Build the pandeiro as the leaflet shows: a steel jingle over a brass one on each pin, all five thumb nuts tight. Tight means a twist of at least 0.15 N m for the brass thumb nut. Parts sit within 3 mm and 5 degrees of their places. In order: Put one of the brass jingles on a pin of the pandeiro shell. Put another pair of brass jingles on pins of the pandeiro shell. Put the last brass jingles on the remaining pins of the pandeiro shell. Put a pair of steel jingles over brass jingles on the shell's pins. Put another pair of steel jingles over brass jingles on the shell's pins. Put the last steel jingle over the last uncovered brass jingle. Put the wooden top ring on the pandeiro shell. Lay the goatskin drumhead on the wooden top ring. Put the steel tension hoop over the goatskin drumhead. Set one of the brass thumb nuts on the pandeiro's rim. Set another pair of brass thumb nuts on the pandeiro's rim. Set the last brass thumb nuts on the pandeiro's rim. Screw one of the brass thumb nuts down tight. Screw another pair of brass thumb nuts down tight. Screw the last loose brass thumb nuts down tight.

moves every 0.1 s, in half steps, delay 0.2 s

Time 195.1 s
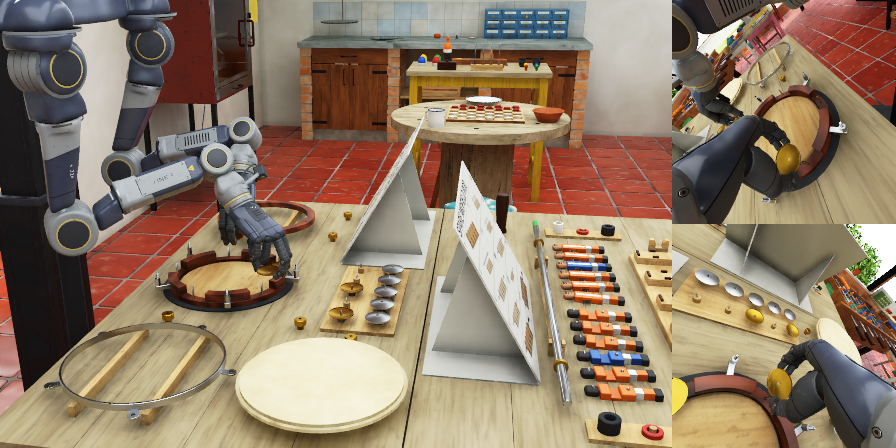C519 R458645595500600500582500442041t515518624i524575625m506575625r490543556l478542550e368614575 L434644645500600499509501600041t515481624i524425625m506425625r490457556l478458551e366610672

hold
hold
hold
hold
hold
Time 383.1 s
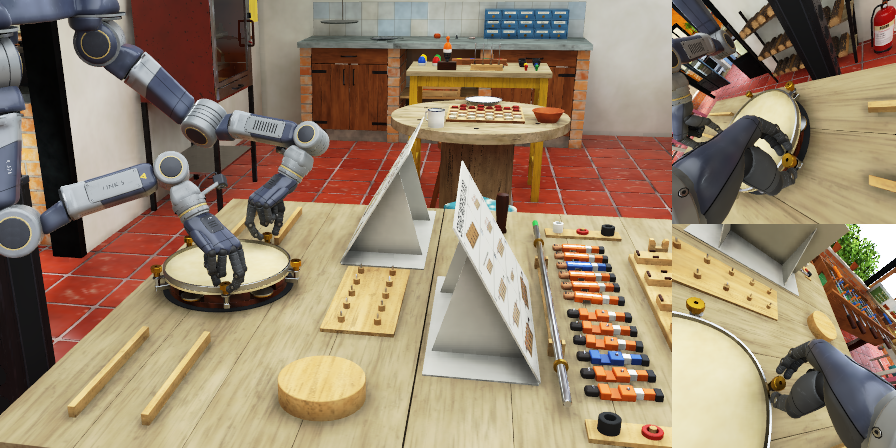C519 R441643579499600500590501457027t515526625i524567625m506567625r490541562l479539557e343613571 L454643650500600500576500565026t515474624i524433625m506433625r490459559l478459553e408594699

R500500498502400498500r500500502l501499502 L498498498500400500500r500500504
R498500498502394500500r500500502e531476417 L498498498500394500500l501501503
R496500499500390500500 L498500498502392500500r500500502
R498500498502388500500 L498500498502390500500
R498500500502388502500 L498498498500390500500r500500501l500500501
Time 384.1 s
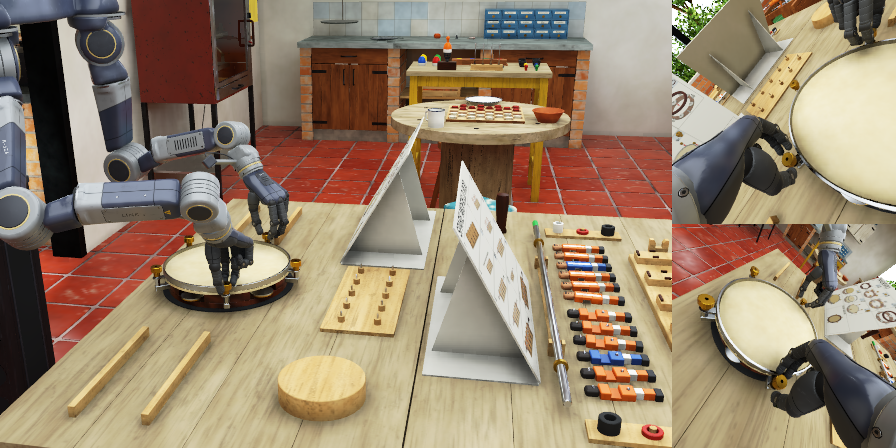C519 R441643578500600499496501600026t515526625i524567625m506567625r490541566l479539559e371593541 L455643650499600499407500536026t515474624i524433625m506433625r490460566l479461560e363614690

R498496500500402500500 L498502498502404500500
R498498502500398500500 L499500496502400500500e563494476
R498498502500394500500 L500500500502392502500
R498498502500390500500 L498500498500390502500
R498498500500388500500e551462553 L498498500502388502500
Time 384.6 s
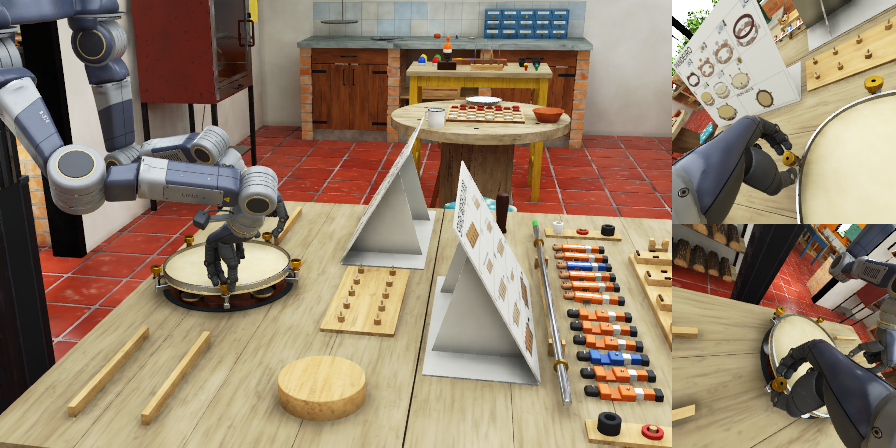C519 R441643579500600500423500564026t515526625i524567625m506567625r490541566l479539559e394578550 L455643650500600499411500455026t515474624i524433625m506433625r490460566l479461560e373613685

R498498500500406500500 L495496497502406502500
R498498500500450500500 L495494495502448502500
R496498501
hold
hold
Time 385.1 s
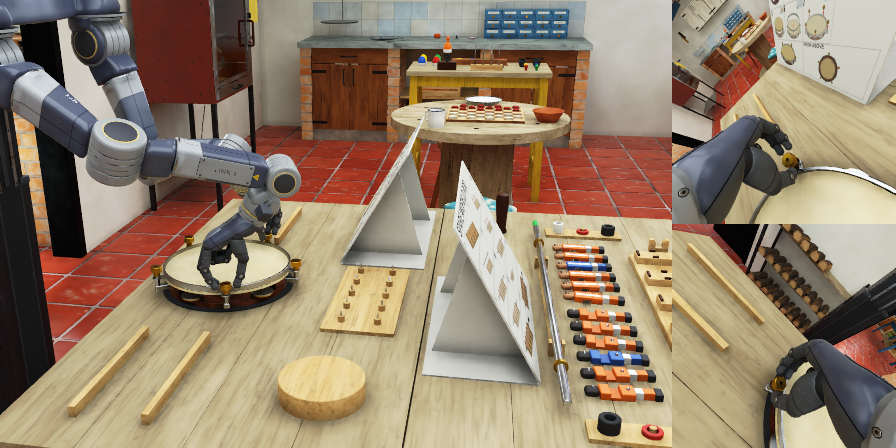C519 R441643579500600501400500494026t515526625i524567625m506567625r490541566l479539559e401573557 L455643650501600500466500406026t515474624i524433625m506433625r490460566l479461560e387608676

hold
hold
R498500502 L500502502
R498500502 L500502502
hold
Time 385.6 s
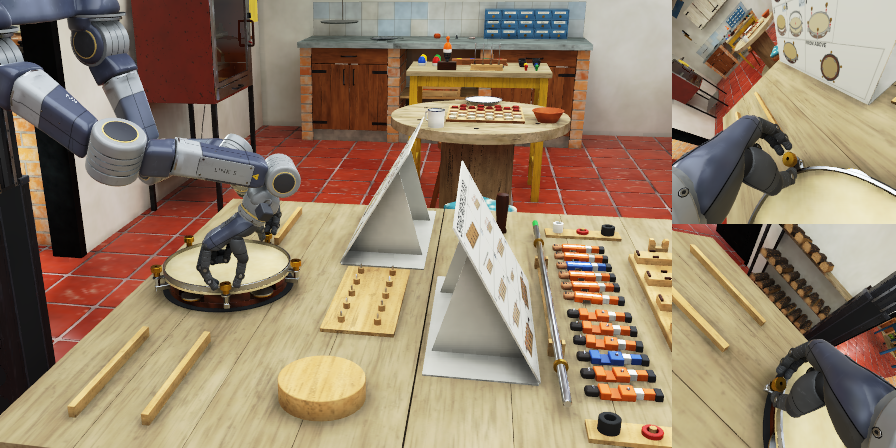C519 R441643579500600500400500494026t515526625i524567625m506567625r490541566l479539559e401573557 L455643650500600500465500406026t515474624i524433625m506433625r490460566l479461560e388608675

hold
Rt500506500i500494500m500493500 L502500500t500495501i499505501m500507500
R500500500i500490500m500490500 L504500497t500494501i499506501m500505500
Rt500506500i500495500m500495500 Lt500494499i499502499m500503499r500500499l500500499
R498498502500502498500i500499500m500500499 L498498500500504500500t501487496i499506497m500506497r500500497l501500498
R498498500500520498500t501508497i499497498m500496497 L498498502500522500500t502483494i499507497m500510496l501500497
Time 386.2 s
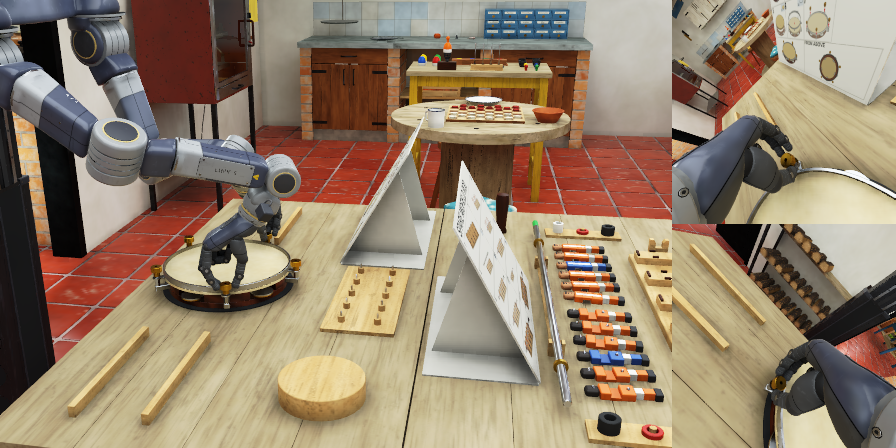C519 R441643579500600500400500495017t515530625i524562626m507562626r490541566l479539559e401573558 L455643649500600500465500406018t515471625i524438626m506437626r490460566l479461560e388607675

R498500500500544500500t501515495i498492497m499491496r500500497l500500498 L500498502500544500500t501491498i500504500m500507498r500500497
R498500500500574500500l501500497 L500498502500574500500t501489497i500503500m500507498r500500497l501500497
R498498502500598500500t502513496r500500497e465522458 L500498502498598498500t500487496i499504499m500507497r500500497
R498498502500608500500r500500497l501501497 L498500502498606498500t501484495m500508497r500500497l500500498
R498498502500606500500 L500500500500606498500t500481493i499505498m500508496r500500497l500500498
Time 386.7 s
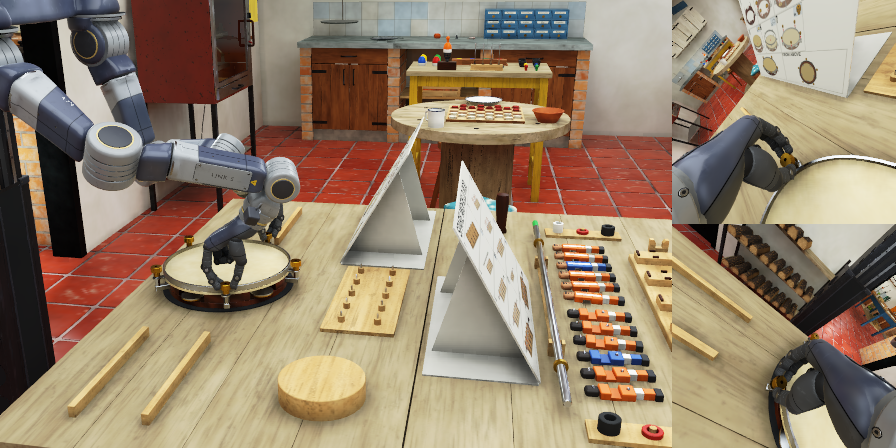C519 R442644579500600500407500536014t515533624i524562625m506562625r490541563l479539557e396576552 L455643649499600500429499429015t516469624i523440625m506439625r490460562l479461556e377612683

R498498502500600500500m500494498r500500497l500500498e424546451 L500498500500602498500l500500498
R498498502500596500500r500500497l500500498 L500498502500596498500r500499497l500499498
R498498502500594500500 L500498502500594498500
R498498502502592500500t500514496r500501497l500501498 L500498502500594498500
R498500502500594500500e409552501 L502498502498596498500t499482494r499499499l500499499e529496513
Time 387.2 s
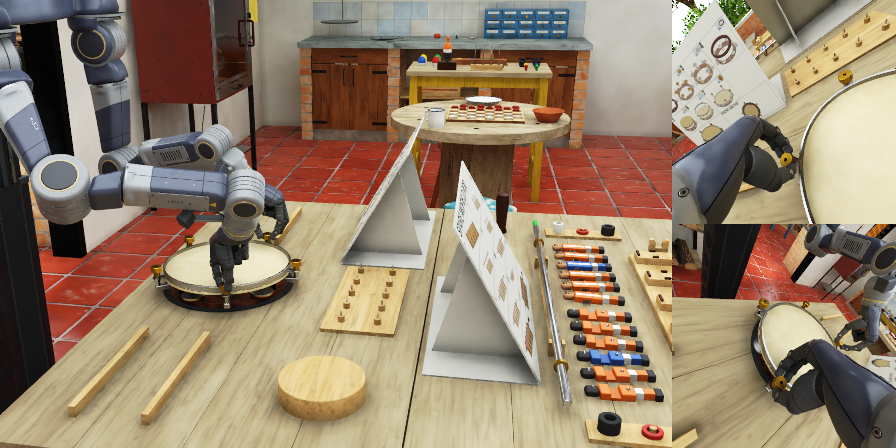C519 R441643579500600500475500597014t515532624i524562625m506561625r490540559l479539554e375589540 L455644649499600500401499516014t516468624i523441624m506439625r491460558l479461553e362614688

R498500502498602500500 L502498502498602500500
R498500502500608500500t501515495m500493497r500501499l500501499 L500498502500608500500
R498500502500610500500t502517494i499492497m500492497 L500498500498612500500r500498499l500499499
R500500502500610500500t502519493i498491497r499501499l500501499 L500498500498614500500
R500498502500612500500i498490497m500491496r499501499 L500498500500614500500
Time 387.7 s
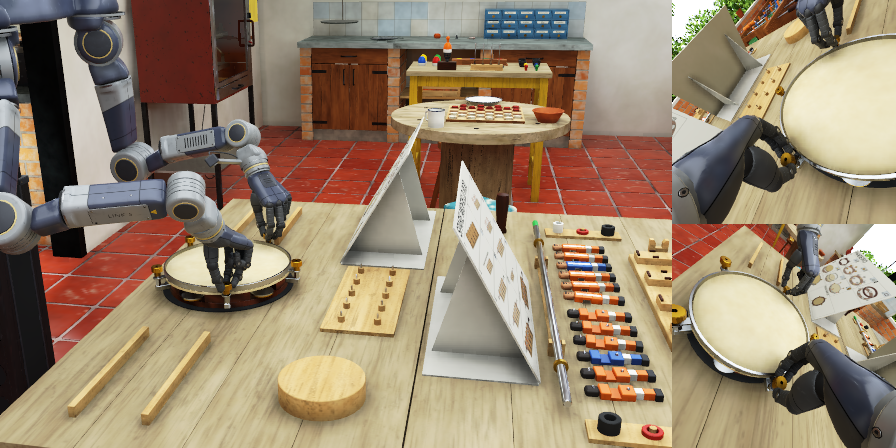C519 R441643579500600500565500576014t514532624i524561625m506561625r490542557l478541552e350605549 L455644649500600501455500589014t516468624i523440624m506439625r490458557l478459551e377611693

R500498502498610500500t502520493i498491497 L500498500500612502500
R500498502498602500500 L498496500500604502500
R498498502498596500500e505510550 L498496500500598502500t498483494
R496500501498594500500 L496496499500594502500
R496500501498592500500 L496496499500594502500
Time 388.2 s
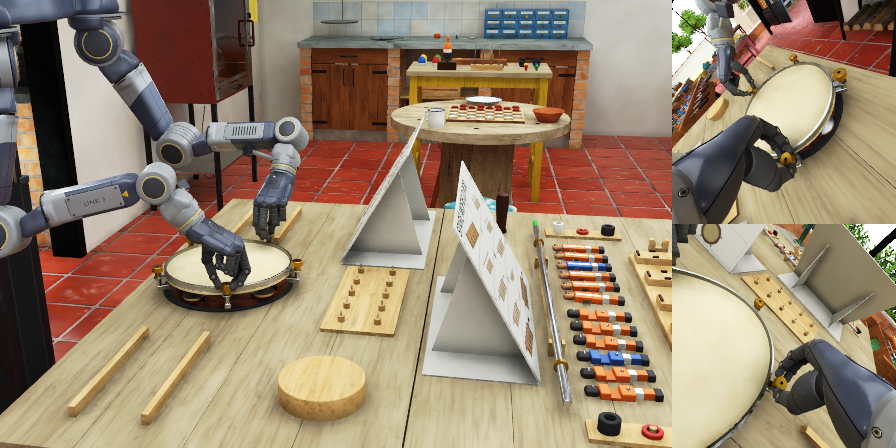C519 R442643579500600501598500478014t514532624i524560625m506561625r490543556l478542551e341613571 L456644650501600500559500581014t517468624i523440624m506438625r490457556l478458551e404598695

R496498501498596502500 L496496499500598500500
R498498500498604502500 L496496499502604500500
R498498498500610500500 L496496499502610502500
R498498498500612500500 L496496499502612502500e531456449
R498496500500594500500 L494496499502596502500t497484495i499506498
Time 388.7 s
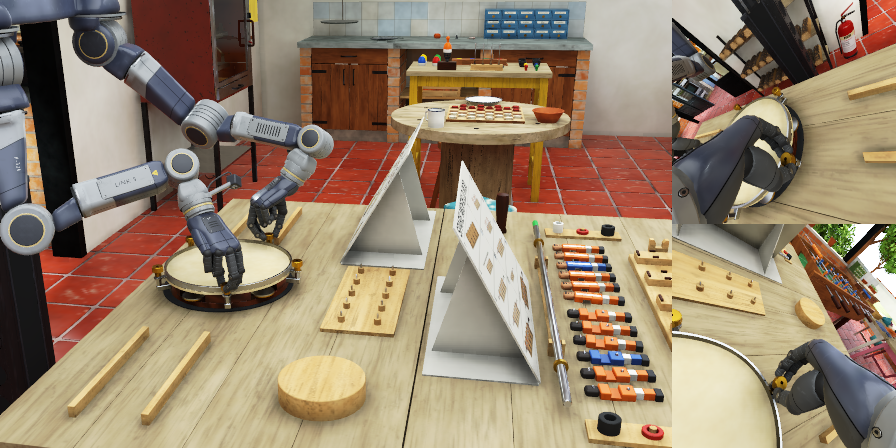C519 R442644579500600500549500413013t514533624i524561625m506561625r490543556l478542551e362609568 L456644650501600499599499511014t516468624i523440624m506438625r490457556l478458551e419584684

R496496501498552500500t504520493 L494496499502552502500
R496496501t504518494i498492497 L494496499502516500500
Rt504513496i499494498m500493497
Rt503513496
Rt502513496i499493498 L494496499502500502500
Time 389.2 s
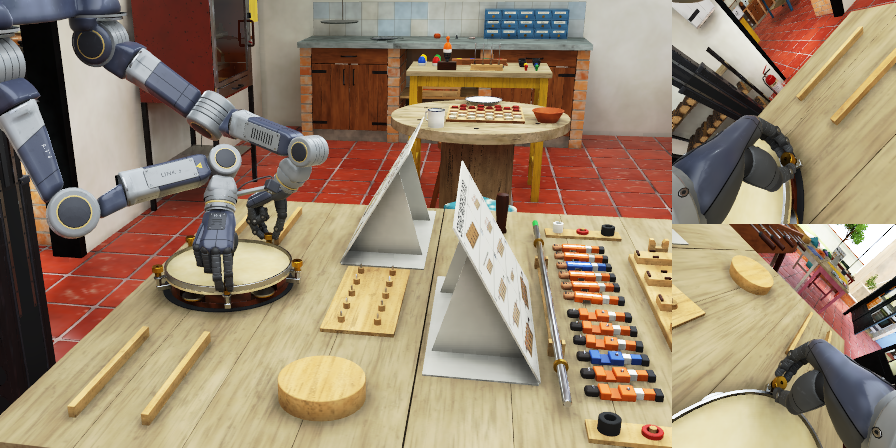C519 R442644579500600499497499400014t515533624i524561625m506561625r490543556l478542551e373605572 L456644649501600499590499457014t516468624i524440624m506438625r490457556l478458551e420581681

hold
R498494498
hold
Rt502514495
Rt502517495i498491498m499492497
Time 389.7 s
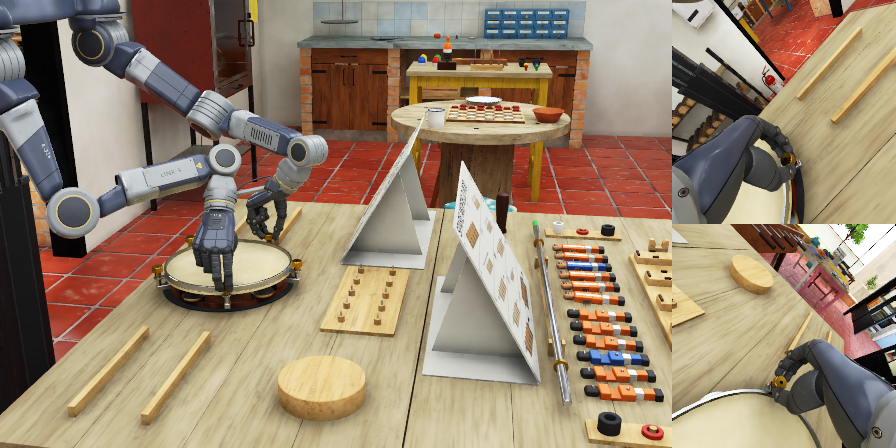C519 R441643579500600500497500400014t515532624i524561625m507561625r490543556l478542551e373605572 L456644649500600499590500457014t516468624i524440624m506438625r490457556l478458551e421581681

Rt502519494i498490497m499491496
Rt502517495i498491497m499492497 Lt497486495i499505498m500507497
Rt501507498i499497499m500497499 L492496500t499494498i500502499m500503499
R500496498502498500500t500499500i500501500m501501500 L492496500502498500500t500501500i500499500m500499500
R500496498502482500500t500498500i500502500m501502500 L492494500502482500500t500502500i500498500m500498500
R498496500500462500500t501497500i500504500m501503500e476508482 L492496500502462502500t500502500i500496500m500497500
R498500500500432500500t501497500i500505500m500504500 L494498501502432502500t500502500i500497500m500497500
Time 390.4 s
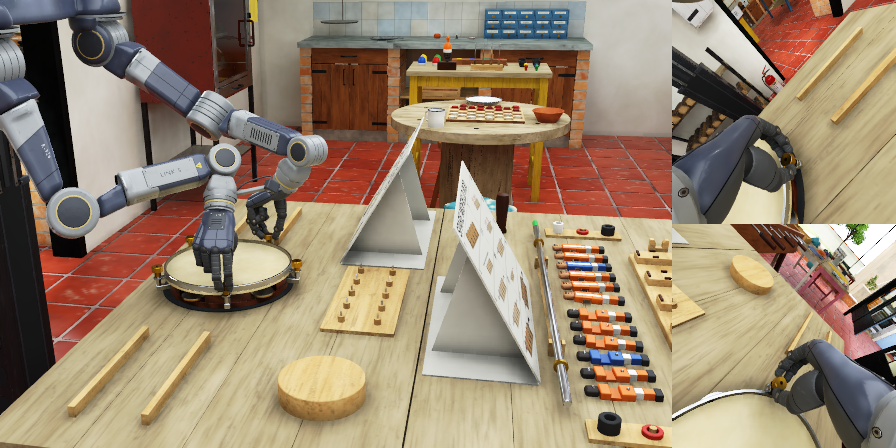C519 R442643579500600500503500400017t515530625i524562625m506563626r490543556l478542551e372606571 L456643649501600499593499462018t516471624i524439624m506437625r490457556l478458551e420582681

R498502498500406500500 L496498501502404500500e487518539
R496500501500394500500 L496498503500394500500
R494500503500392500500 L496496503500394500500
R494500503500396500500r500500501l500500501 L496496503500396500500r500501501l500500501
R496498501502402498500r500500503l500499504e439510520 L496498503500402500500
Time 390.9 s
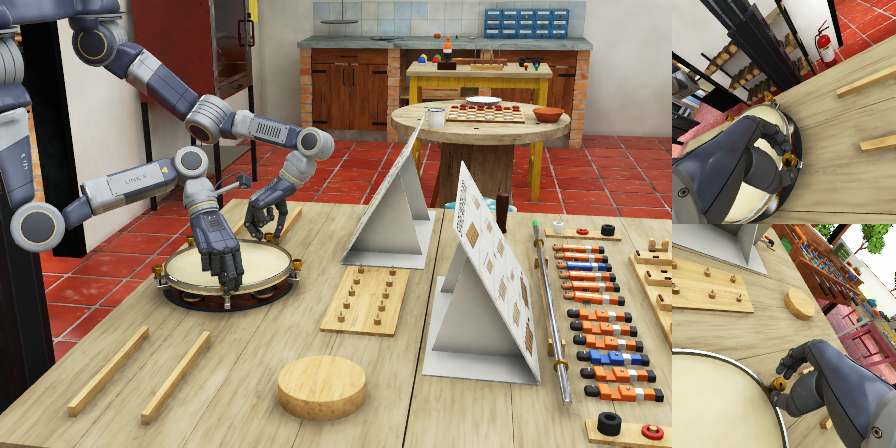C519 R442643579499600500569501428025t516527625i524567625m506567626r490543556l478542551e350612569 L455643649500600500594500534023t516473624i524436624m506434625r490457556l478458551e414589691

R500498500502406498500r500499503l500499503 L498500500500406500500r500500501
R500500500502404498500r500498506l501498505e490496478 L498500498500404500500i500499501m500499500r500500503l500500501
R500500498502398498500r500499504l500500503 L498500498500400500500t499501500i500498501r500501504l501503503
R497500496502394500500r500500504l500500503 L498500500500394500500r500501503l501501503
R496500499500390500500r500500502l500500502 L498498500500390500500i500498500r500502504l501502504
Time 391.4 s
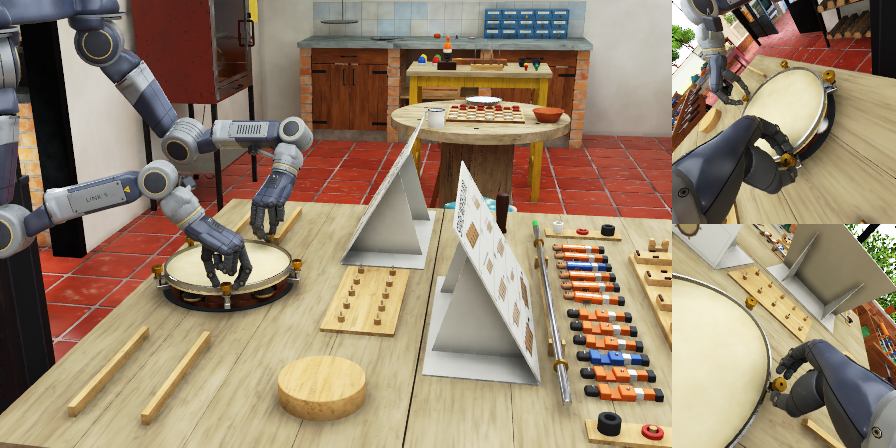C519 R442643579500600500599501512025t516527625i524567625m506567626r490541561l478540556e342612566 L455643649500600500529500596023t516473624i524435625m506434625r490458558l478459552e393605697

R496500499502388500500r500500502 L498498498500390500500r500502504l500500505
R498500500502388502500t499499500r500500502 L498500498500390500500m500499500
R500498500502390502500r500500502l501500501 L496500499500392500500r500500502
R500496502502394502500 L498500500500394500500r500500502
R498496502502400502500r500499501 L498500500502400500500l501500501
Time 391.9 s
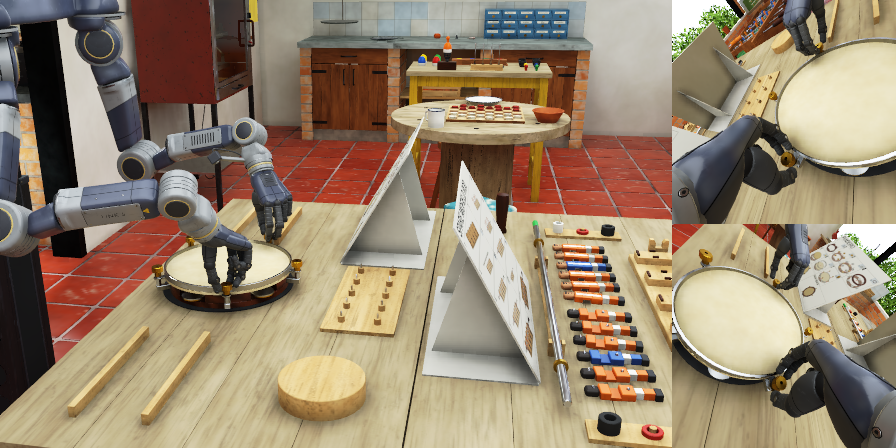C519 R441643579500600499541501591025t515527625i524567625m506567626r490541565l478540558e361599544 L455643649499600500433500574026t515474624i524433625m506433625r490460564l478461559e367614690

R498496502502404500500l500499501e599432495 L498500500502406500500r500500501
R498496502502406500500 L498500498502408500500
R500498500500404500500 L498500498502406500500e540498486
R498500502500400500500 L500500498502400500500
R498498502500396500500 L498500498502394502500
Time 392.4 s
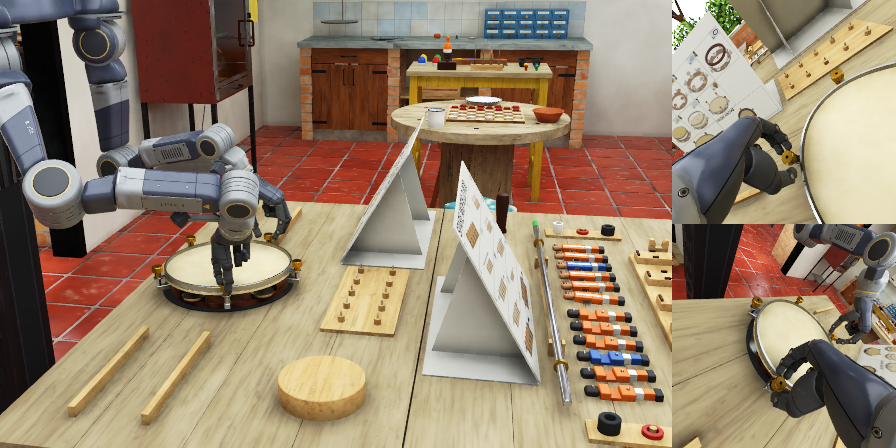C519 R442643579500600500444500583026t515526625i524567625m506567626r490540566l478539560e387583545 L455643650500600499402500482026t515474624i524433625m506432625r490460566l479461560e365614688

R498498502500392500500e562452557 L498498500502390502500
R498498500500390500500 L498498500502390502500
R498496500500406500500 L498496498502406502500
R496498501500448500500 L495496497502448502500
R496498501
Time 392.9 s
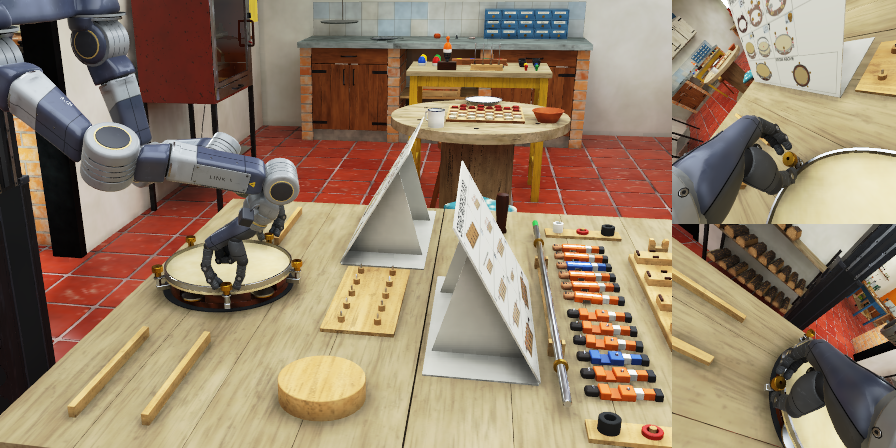C519 R442643579500600501400500501026t515526625i524567625m506567626r490540566l478539560e401573557 L455643650501600499459500409026t515474624i524433625m506432625r490460566l479461560e386608677

hold
hold
hold
hold
R498500502
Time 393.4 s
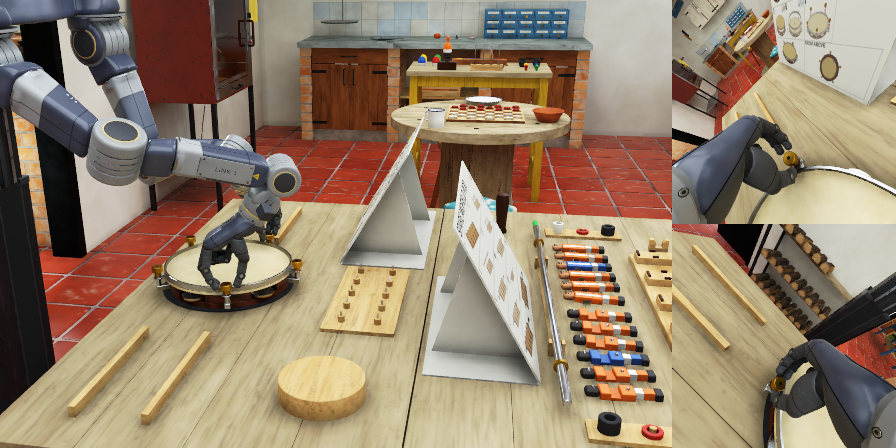C519 R442643579500600500400500494026t515526625i524567625m506567626r490540566l478539560e401573558 L455643649500600500465500406026t515474624i524433625m506432625r490460566l479461560e388607675

hold
R496500501 L498498500
hold
hold
R498500500t500504500i500497500m500496500 L500500500t500498500i500502500m500502500
R498500498t500506500i500494500m500494500 L502500502t500490500i500510500m500510500
